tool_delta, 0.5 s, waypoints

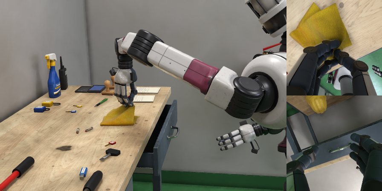R 327 696 1671, -92 37 8, -20 -29 -94, 68, tips 0 -44 145, 23 42 147, 0 42 147, -23 42 147. L -84 476 1605, 0 100 0, 76 0 64, 0, tips 0 8 145, 23 2 144, 0 -8 149, -23 6 144. Camera 1451, -1 27 96, 100 4 0

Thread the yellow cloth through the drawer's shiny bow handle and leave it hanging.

R500500500500500500501t500500500i500500500m500500500r500500500 L482527396500500515501t500487494i500500500m500515494r500500500
